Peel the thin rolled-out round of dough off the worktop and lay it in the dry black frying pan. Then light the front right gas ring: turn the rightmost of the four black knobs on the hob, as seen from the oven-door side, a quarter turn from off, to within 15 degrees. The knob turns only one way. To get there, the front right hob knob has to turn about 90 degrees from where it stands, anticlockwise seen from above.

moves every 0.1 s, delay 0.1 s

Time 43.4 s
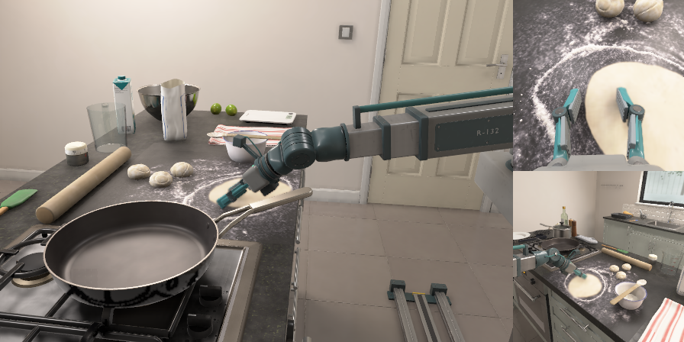C523 R483616487431566530537497593054e547575470

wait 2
R500501500
R500502501
hold
R501502502500501499494
R502502503
R502502504500500499489
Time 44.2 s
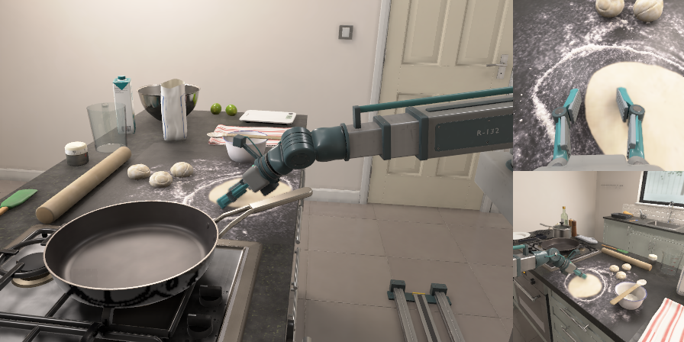C523 R483616487431566530538497593054e547575470

R502502504
R501502504
R500502503500500500497
hold
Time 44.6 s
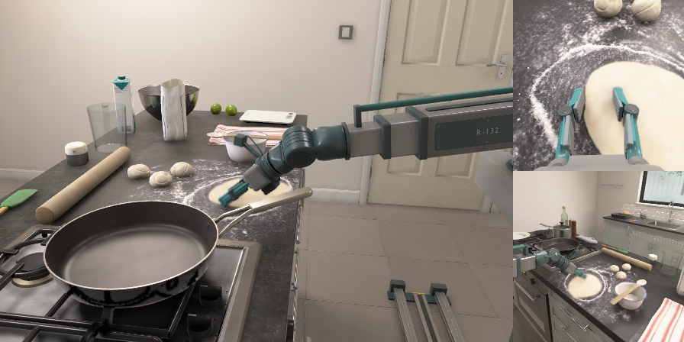C523 R484616488431566530537497593040e547575471

hold
hold
R500501501496501501500
R501500502491501503495
R501499504486500505500
